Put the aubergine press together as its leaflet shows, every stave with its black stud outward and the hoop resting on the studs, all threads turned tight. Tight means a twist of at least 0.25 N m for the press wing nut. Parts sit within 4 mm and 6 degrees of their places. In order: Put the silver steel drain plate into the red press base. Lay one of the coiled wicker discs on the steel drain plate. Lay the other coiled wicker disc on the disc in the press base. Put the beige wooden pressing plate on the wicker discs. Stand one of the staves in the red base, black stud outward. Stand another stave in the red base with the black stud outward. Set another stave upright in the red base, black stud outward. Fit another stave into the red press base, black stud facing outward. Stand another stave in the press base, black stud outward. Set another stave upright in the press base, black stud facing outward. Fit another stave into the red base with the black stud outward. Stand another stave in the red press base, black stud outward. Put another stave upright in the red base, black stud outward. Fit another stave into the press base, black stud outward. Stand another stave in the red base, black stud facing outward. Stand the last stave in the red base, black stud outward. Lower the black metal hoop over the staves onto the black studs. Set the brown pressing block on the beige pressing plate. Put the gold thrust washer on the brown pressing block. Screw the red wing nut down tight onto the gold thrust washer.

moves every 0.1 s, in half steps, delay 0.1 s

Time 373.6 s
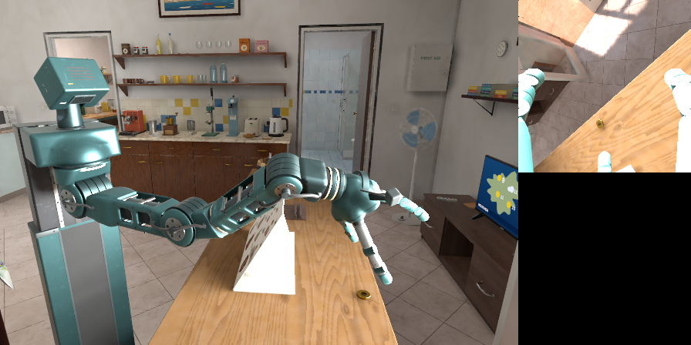C516 R563574396561579508422562491148t500416653i573542653m427542652e464574415

R506502506 B502501554
B502501562
B503501569
B504501574
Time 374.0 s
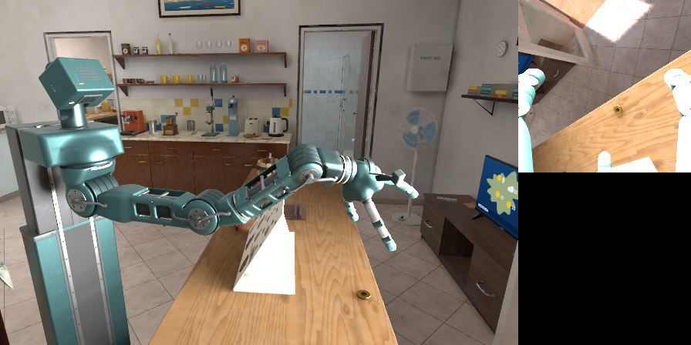C516 R574575431559579518425562477148t500416653i573542653m427542652e472574432

R499500502 B503501577
B503501577
R501500503 B503501576
R499498502 B503501571
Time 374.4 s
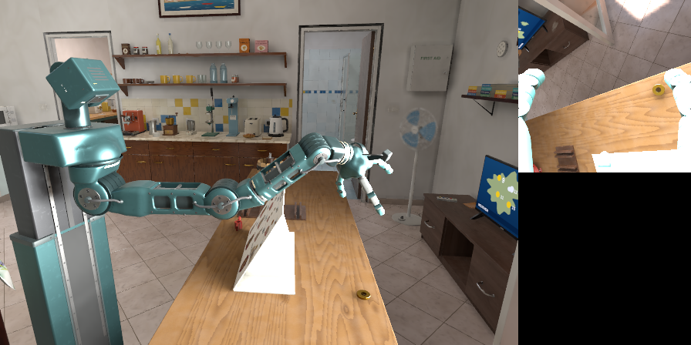C516 R579575478553579531432562460148t500416653i573542653m427542652e479574455

B502501565
B502501557
R500500496 B501501548
B501501536
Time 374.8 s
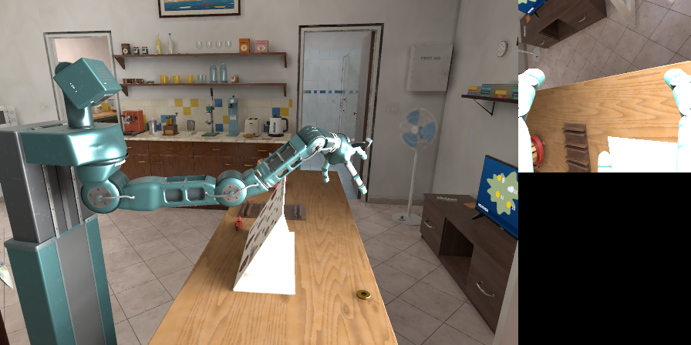C516 R575575510548579539439562450148t500416653i573542653m427542652e480574470

R500498496 B500501524
hold
R500500493
hold
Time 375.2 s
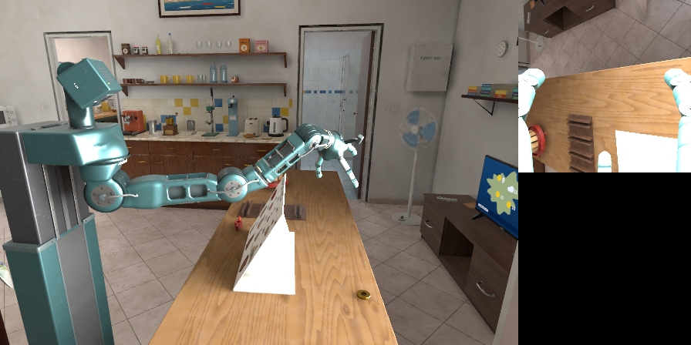C516 R573575521545579542442562447148t500416653i573542653m427542652e480574477

R501500498
hold
hold
hold
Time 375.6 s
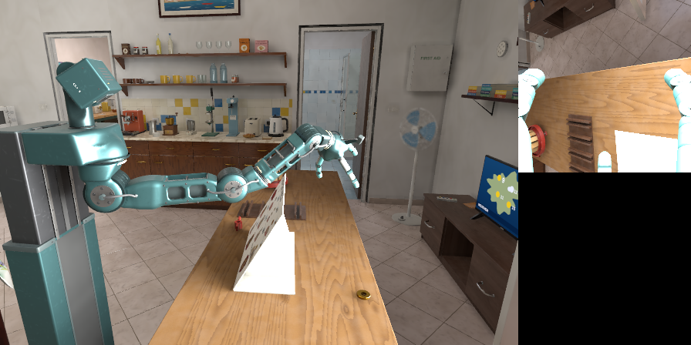C516 R573575520545579542442562447148t500416653i573542653m427542652e480574477

hold
R507512474499502502500t500502500i498499500m502499500 B500500500
R515526446498504506500t500508500i493496500m507496500
R522542417497506508500t500512500i490494500m510494500
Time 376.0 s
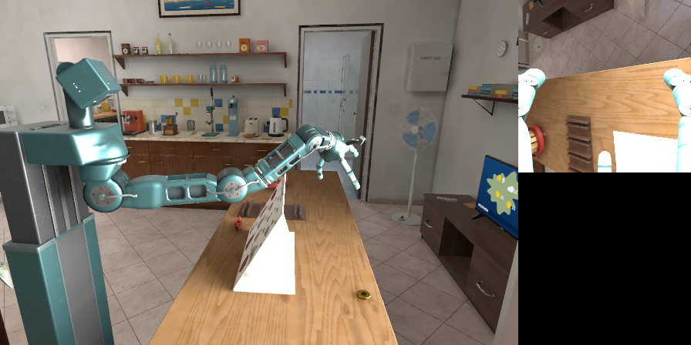C516 R574576516545579541441561447148t500417653i572541653m429541653e480574476

R523550399497508508500t500511500i491495499m510494500
R518560386497510508500t500508500i492495499m510494500
R509564380500510507500t500505500i491495500m510494500
R502570381502510504500t500505500i490494500m510494500
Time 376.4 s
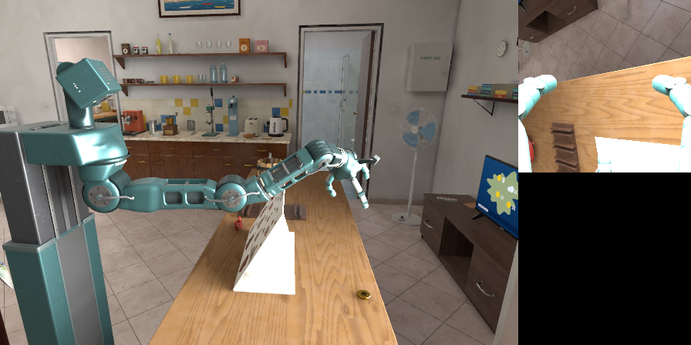C516 R577588495543583537434556450121t500430653i560534653m442534653e481576465

R495578388503510499500t500506500i490494500m510494500
R493598406503510495500t500507500i490494500m510494500
R496614427503512492500t500508500i490494500m510494500
R504626446501516491500t500508500i490494500m510494500
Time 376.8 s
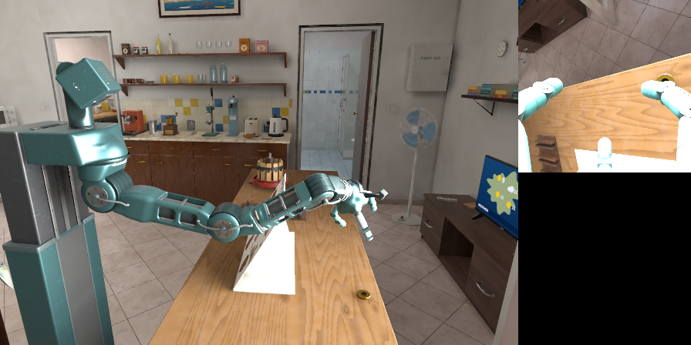C516 R577610470548581535432559457094t500439653i546527653m455526653e477598451

R512628463500516493500t500509500i490494500m510494500
R516628470499516494500t500509500i490494500m510494500
R519620477498516496500t500508500i495497500m505497500
R516600482497514498500t500511500i495497500m504498500
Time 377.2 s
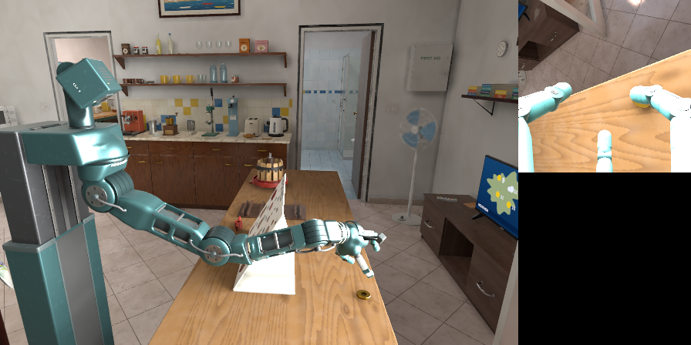C516 R580636463555579529430562465070t500450653i535520653m466520653e471611451

R512574489497510501500t500512500
R506542494497506501500t500504499i493496498m507496498
Rt500514496i480488493m520489493
Rt500503499i497498499m502499499
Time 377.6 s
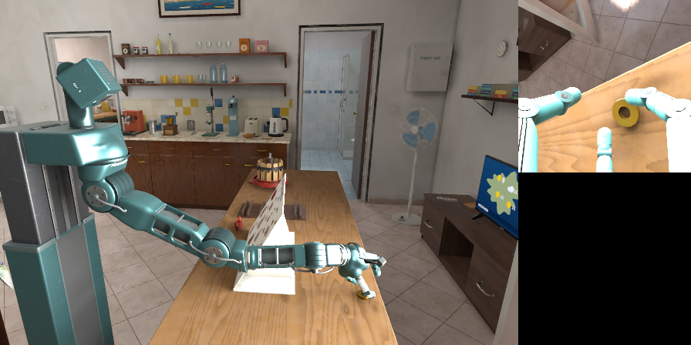C516 R582647462556579525428561468050t500461652i527515651m474515651e471611451

Rt500502501i506503502m494504502
hold
hold
R498520499
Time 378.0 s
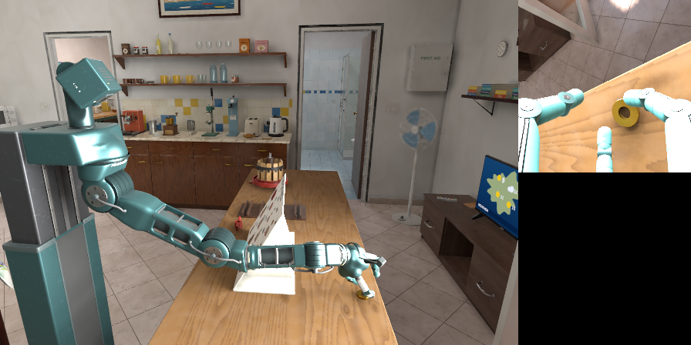C516 R582647462556579525428561468057t500463653i532518653m468518653e471611451

R499536497
R499530497
R501510498
hold
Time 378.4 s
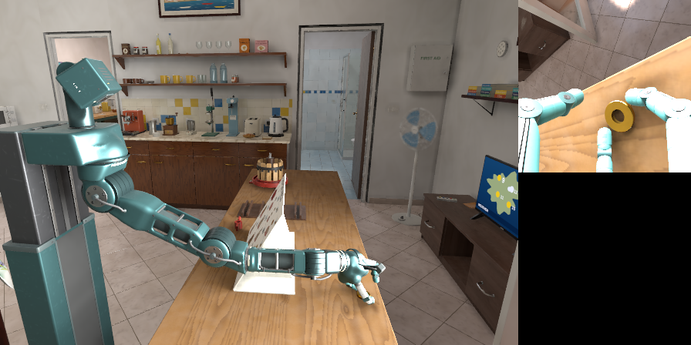C516 R582651461556579525428561468057t500463653i532518653m468518653e472610451

hold
Rt500503500i497499500m502499500
R500506500t500509500i493496500m507496500
Rt500513500i489494500m510494500
Rt500513500i490494500m510494500
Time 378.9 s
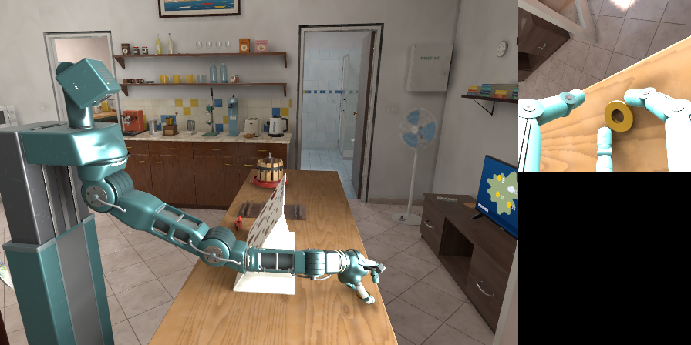C516 R582652461556579525428561468052t500466653i530517652m470517652e472610451

Rt500509500i495497500m505497500
Rt500501498i495497497m505497497
Rt500504496i488493494m512493494
Rt500509494i480489490m519489490
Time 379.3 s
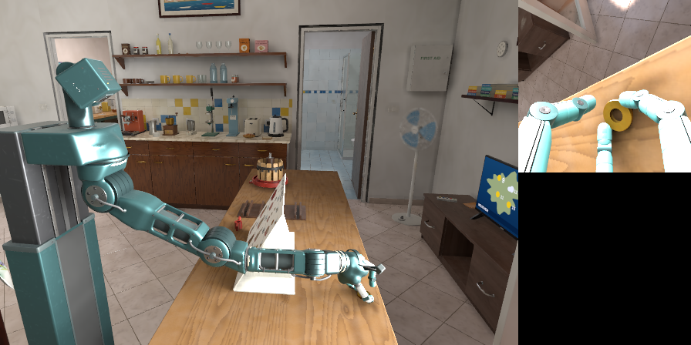C516 R582652461556579525428561468037t500478652i525514653m475515653e472610451

Rt500510495i480488490m520488490
Rt500506497i481489491m518489491
Rt500504499i480489491m520488491
hold
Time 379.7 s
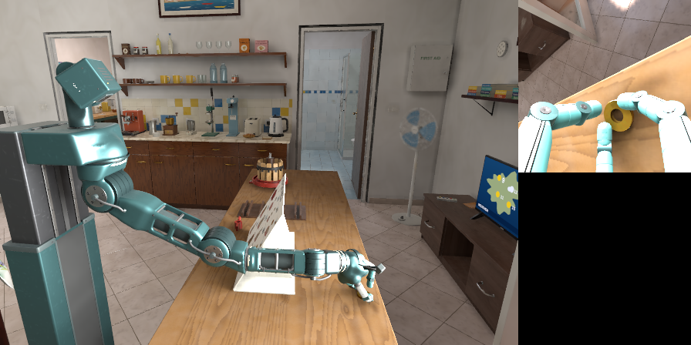C516 R582651461556579525428561468026t500490646i523513652m477513652e472610451

Ri480489490
hold
R490504494
R478502486
R466504479
R458504473
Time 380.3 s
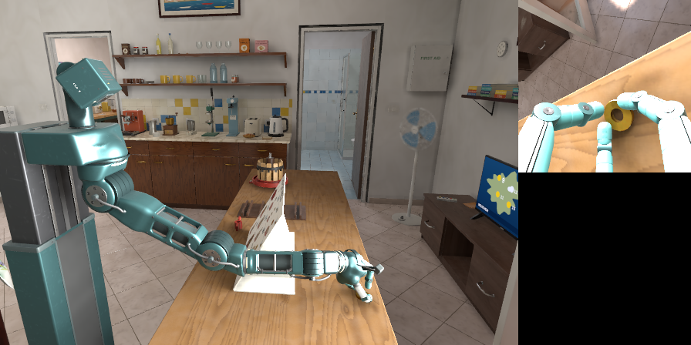C516 R580651460556579525428561468025t500490646i523513652m477513652e469614450

R452504467
R451504465
R450504466
R450504466
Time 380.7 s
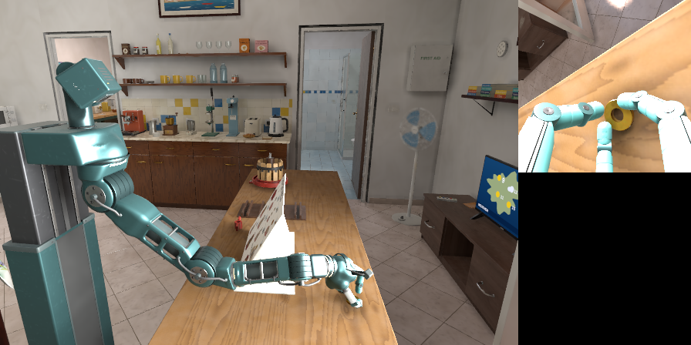C516 R569651453556579525428562468025t500490646i523513652m477513652e459628447

R450504466
R454504468
R471504479
R488504493
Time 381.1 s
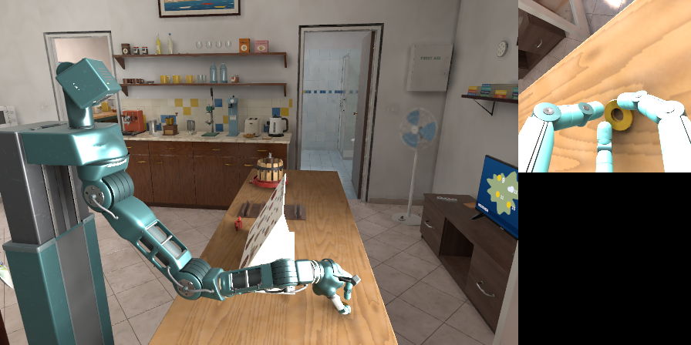C516 R560651447556579525428562468025t500490646i523513652m477513652e454633445

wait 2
R501504498500500500500
hold
Rt500494502i486492493m514492493
Rt500483505i498499498m502499498
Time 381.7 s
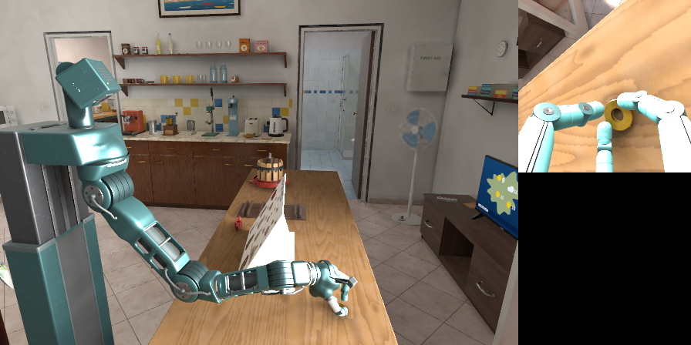C516 R559651446556579525428562468025t500490646i523513652m477513652e453634445

Rt500475506i508504500m492505500
Rt500479504i510506501m490506501
Ri511506502m489507502
Ri506504501m494503501
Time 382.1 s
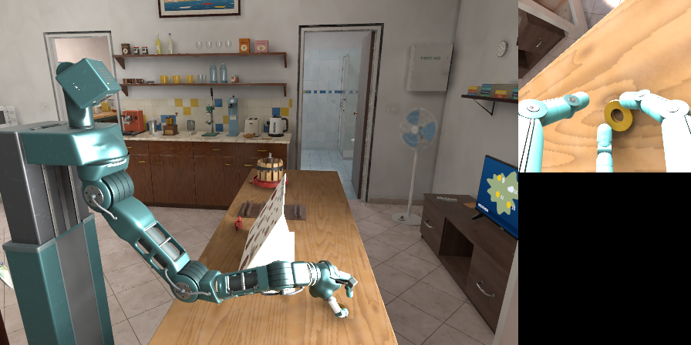C516 R559652446556579525428561468051t500465652i529517652m471517652e453634445

Ri505503500
Rm497502500
Ri504502500
Ri503502501m497502501
R500500500
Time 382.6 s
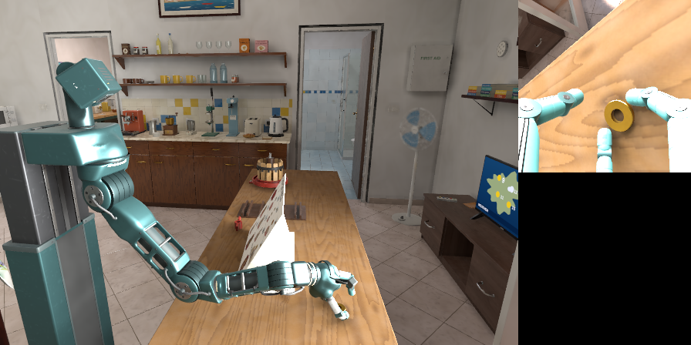C516 R559651446556579525428562468058t500463652i533519652m468519652e453634445

hold
hold
R500480500
R500462500i501501501
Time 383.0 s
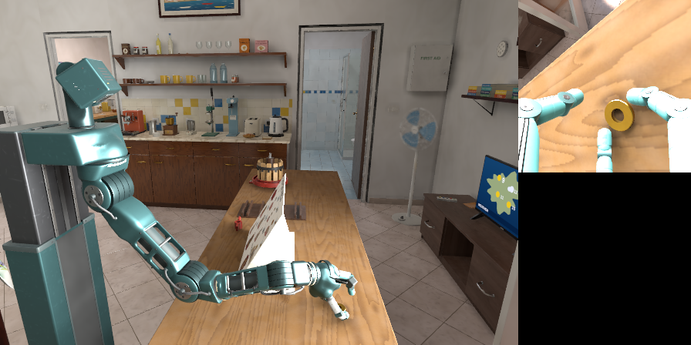C516 R559651446556579525428561468060t500463652i534520652m467519653e453634445

R501466498i499499500m501500500
Ri498499500
Ri498499499m502499499
R500500500
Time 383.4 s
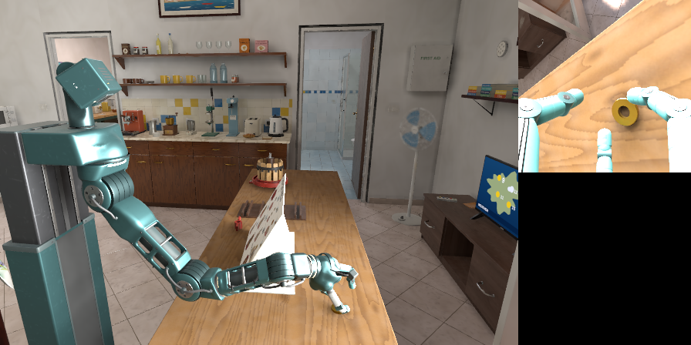C516 R559646446556579525428562468059t500463652i533519653m467519652e454632444

Rm501500500
Rt500493502i505503502m494503502
Rt500479504i519511504m481511504
Rt500463502i532518502m468518502
Rt500464499i534519498m467519498
Rt500474496m477514496
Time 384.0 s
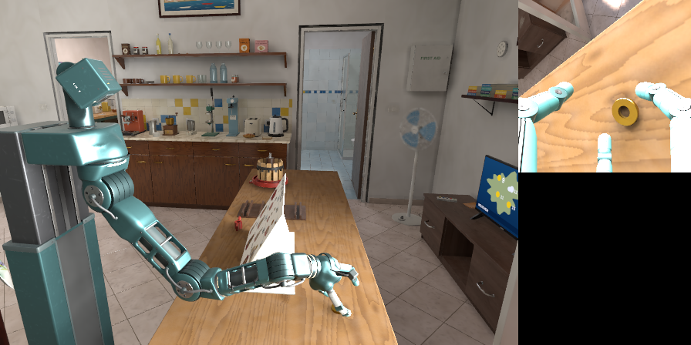C516 R559646446556579525428562468099t500442656i550529656m450529656e454632444

Rt500487497i512507497
hold
hold
hold
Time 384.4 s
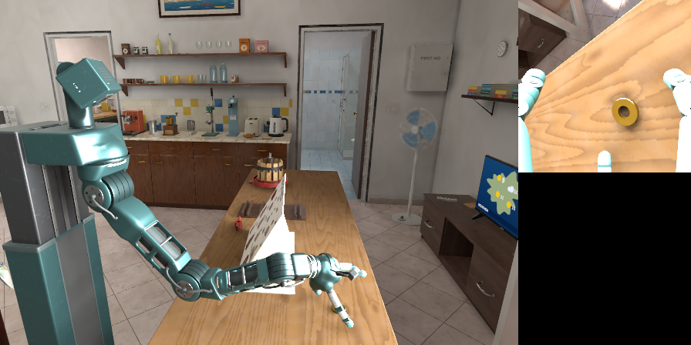C516 R559646446556579525428562468148t500416653i573542653m428542653e454632444

R502492501497500517500t500506500i497499500m502499500
R506486502490502534500t500513500i493496500m507496500
R510488499486504548500i490494500m510494500
R507502500481506557500t500509500i491495500m510494500
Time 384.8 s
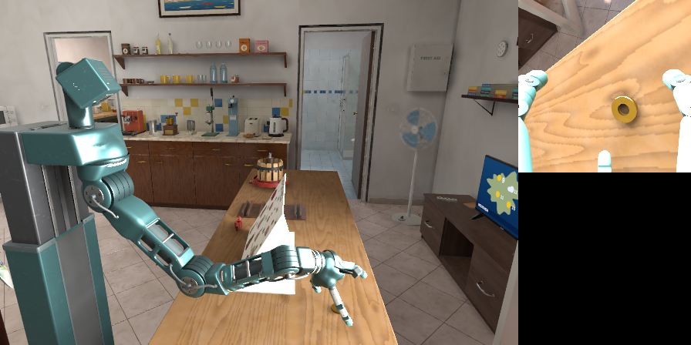C516 R559645446543588521419548466138t500425653i568539653m432539653e463623445

R500518500476508556500t500506500i491495500m509495500
R492534502475508551500t500505500i491495500m509495500
R490538501479506537500t500504500i491495500m509495500
R493532500486504522500t500505500i491495500m509495500
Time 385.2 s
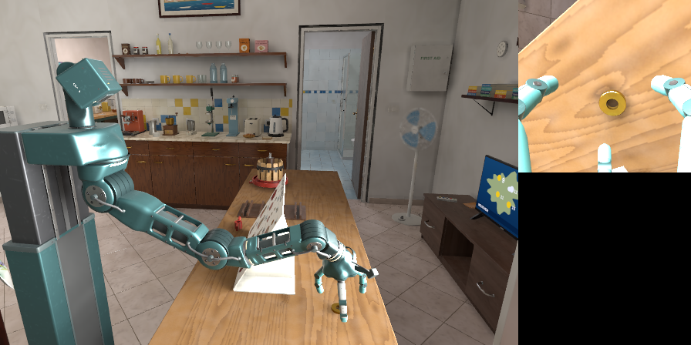C516 R558650445506600505406508467115t500433653i557533653m444532653e474604449

R496520500t500507500i491495500m510495500
Rt500508500i491495500m510494500
R500502500500500500500t500508500i490494500m510494500
R500500500t500508499i490494498m510494496
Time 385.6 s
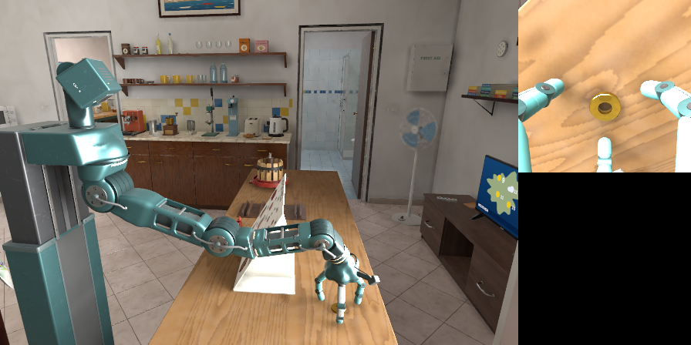C516 R557653445500600500405500468093t500441653i546527653m455526653e475602450

Rt500508499i490494493m510494491
Rt500508500i490494489m510495489
Rt500510497i495497493m504497493
Rt500512492i496498494m502499495
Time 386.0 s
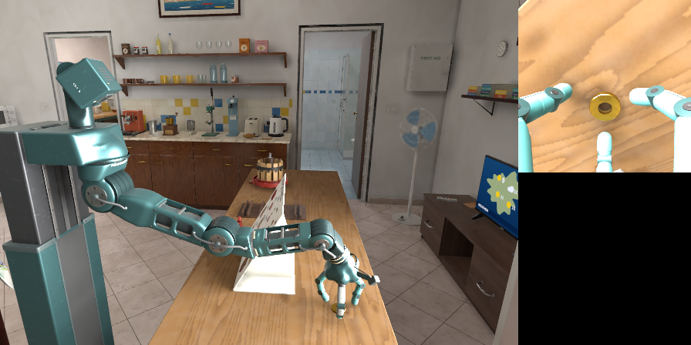C516 R557653445500600500405500468069t500450652i534520647m467519645e475601450

Rt500511489m501500498
Rt500506494
R500504500t500504497i498499499m502499499
R500520500t500506500i491495496m509495496
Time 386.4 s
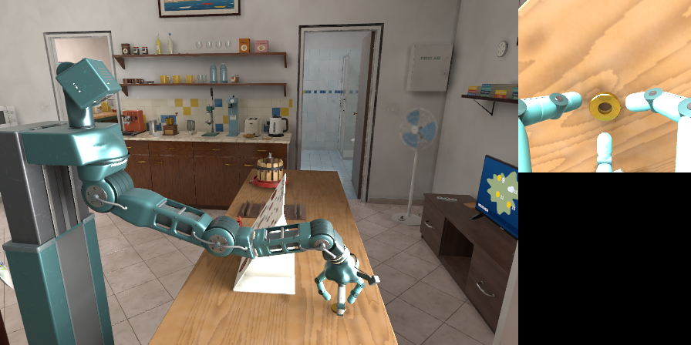C516 R557653445500600500405500468055t500464643i530517641m469518640e475602450

R500536500t500501498i501500500m499500500
R500528500m498501501
hold
R498510499499500502500t500496501m498501501
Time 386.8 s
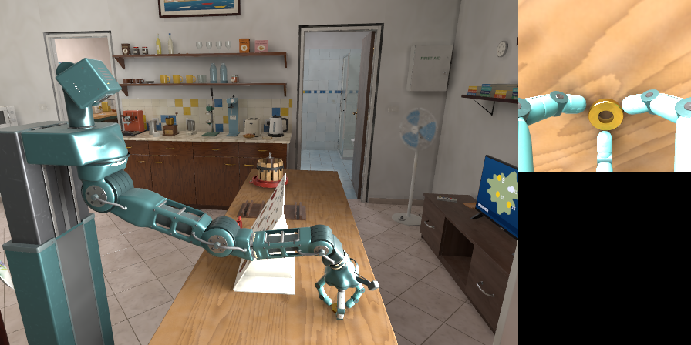C516 R557657445501600500405501468049t500467640i528516640m471517640e475602450

Rm498501501
Ri503502501m497501501
Rt500501498i500500497m501500497
Rt500505497i497498497m503498497
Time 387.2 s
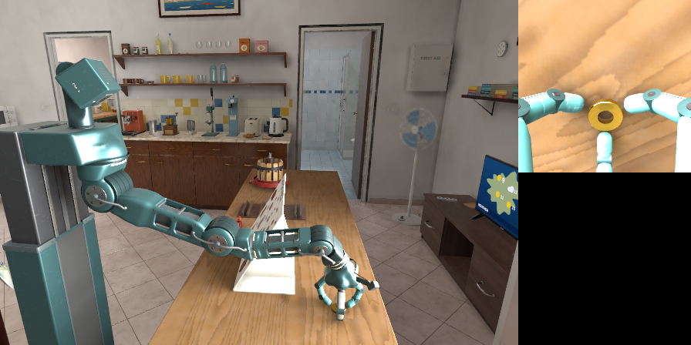C516 R557658445500600500405500468051t500466639i529517639m471517639e475602450

hold
Ri496498499m504498499
R497504501i495497500m505497500
Rt500501500
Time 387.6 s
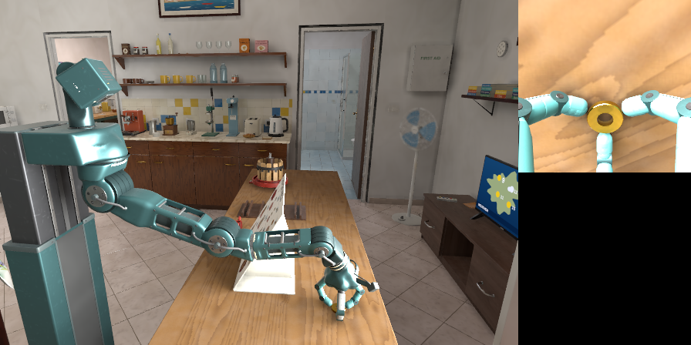C516 R557658445500600500405500468041t500470636i525514636m475514636e475602450

Ri496498500m504498500
Rt500505500i501500500m502499500
Rt500505500i501500500m499500500
Rt500500499i499500500m501500500
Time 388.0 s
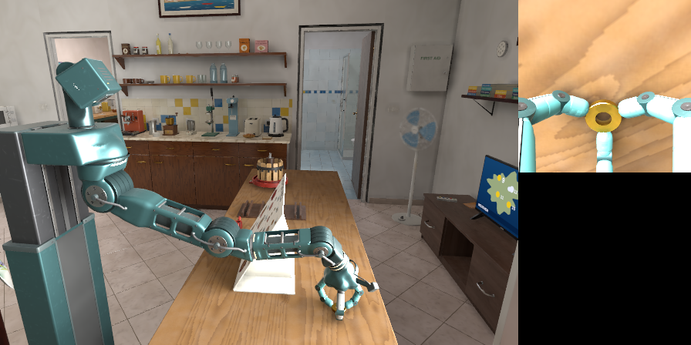C516 R557658445500600500405500468037t500473637i523513636m478513636e475602450

Rt500501499i495497498m504498498
Rt500503498i491495496m508495496
Rt500506497i490495495m510495495
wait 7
R500476500
